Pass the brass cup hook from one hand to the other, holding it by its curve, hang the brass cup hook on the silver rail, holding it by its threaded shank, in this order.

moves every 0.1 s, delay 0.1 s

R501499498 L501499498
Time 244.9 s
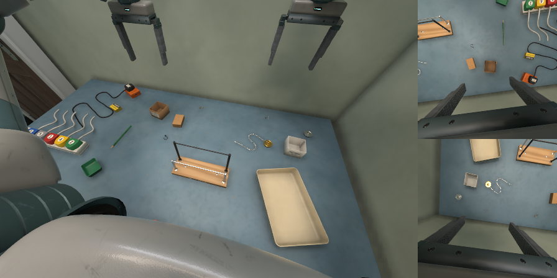C554 R573566379500600500404500527128e610512303 L441570396500600500404500526128e385514332

B499502504
B495509514
B490518527
B485526540
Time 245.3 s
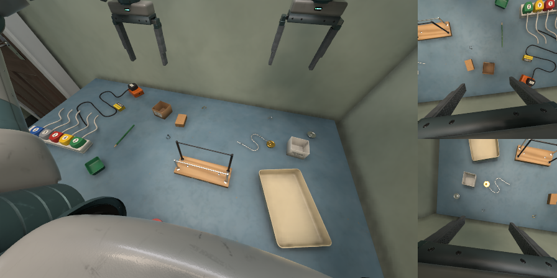C554 R573567379499600500404499527128e610512302 L440569396499600500404499526128e385514333

B481533553
B477539563
B473544570
B471546575
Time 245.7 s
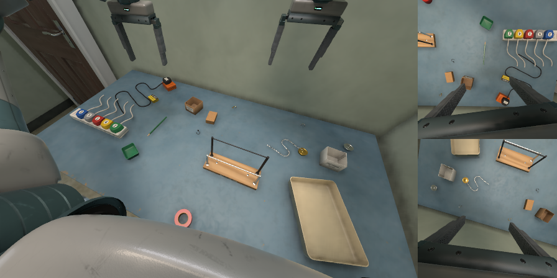C554 R573566379500600500404500527128e615512300 L440570396500600500404500526128e389514335

L500498498 B470547578
B471547578
B472545574
B475541568
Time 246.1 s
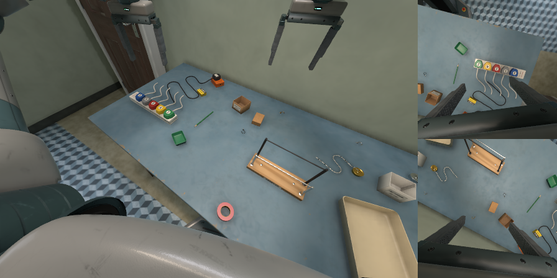C554 R573566379500600500404500527128e615512300 L441570396500600500404500526128e391514336

B478536559
B483530548
B487522535
B492513522
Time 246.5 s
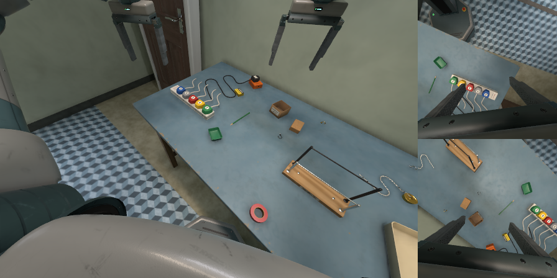C554 R574566379500600500404501527128e614513302 L441570396501600500404501526128e389514334

hold
R503500499
hold
hold
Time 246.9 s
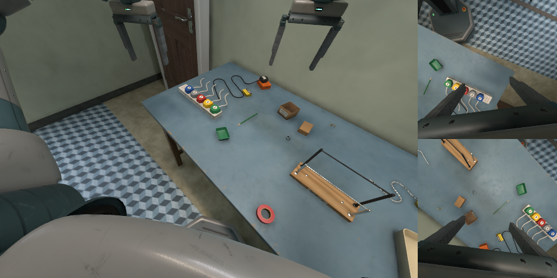C554 R574566379500600500404500527128e610513303 L441569396500600500404500527128e385514333

hold
hold
hold
hold
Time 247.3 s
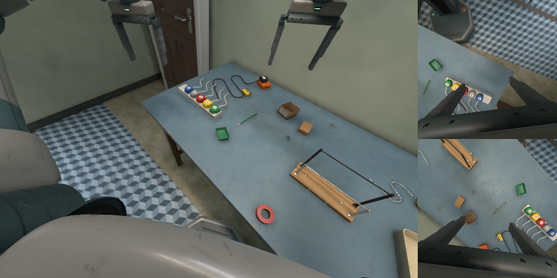C554 R573566379500600500404500527128e610512303 L441570396500600500404500526128e385514333

R512503497500504500460
R524506496500508500460
R541512494500514500460
R555516493500519500460
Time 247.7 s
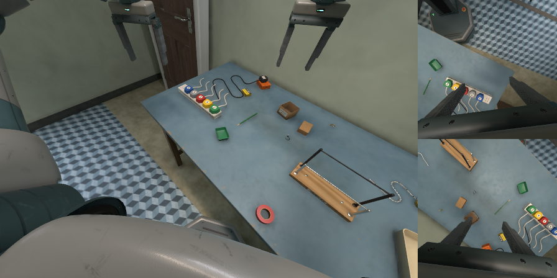C554 R577567379500600500405500531088e611513302 L441570396500600500404500526128e385514332

R565521492500522500461
R568522492500523500500
R568524492500524500500
R568526492500524500500e526514483
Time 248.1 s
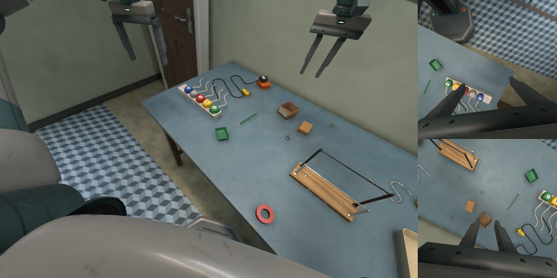C554 R597574377500600500415500553042e621517297 L441570396500600500404500526128e384514333

R567528492501524500500e525516484
R566529492501524500500
R565531492501524500500
R564533492500524499500
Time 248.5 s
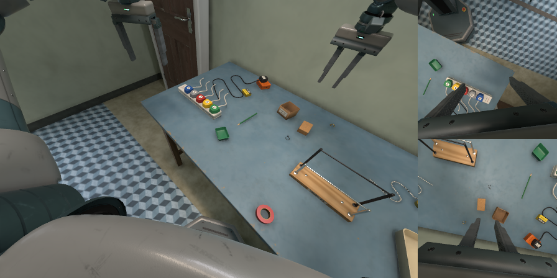C554 R618583375499600500432500573042e630522291 L441569396500600500404500526128e384514333

R563536492500524499500
R560538493500524499500
R558543493500524500500
R554546493500524500500
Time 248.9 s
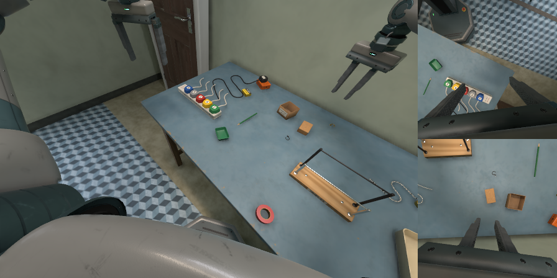C554 R637595373500600500454500589042e636529287 L441569396500600500404500526128e384514333

R550552493500524499500
R544555494501524499500
R535557495501523499500
R526556496501521499500
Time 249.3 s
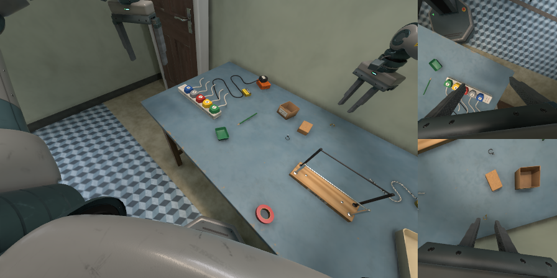C554 R653611371499600500479500598042e638538287 L441569396500600500404500526128e384514333

R516549497500517499500
R508538498500513499500 L499499499
R503523499
R500511498501504500500
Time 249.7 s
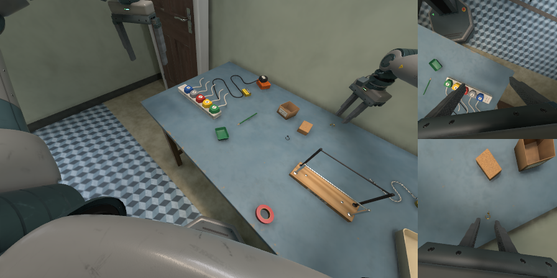C554 R659627370500600499498501600042e638547288 L440569396500600500404500526128e384514332

hold
hold
R500499499
hold
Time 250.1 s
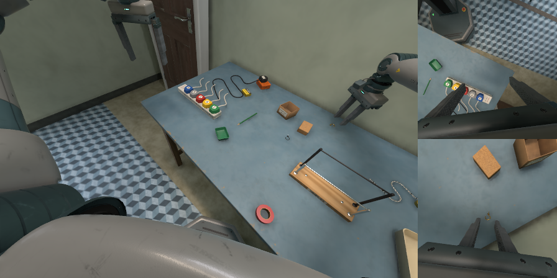C554 R659629370500600500500500600042e639549288 L440569396500600500404500526128e384514333

hold
hold
R498506498500500499497
R497513499499501499497
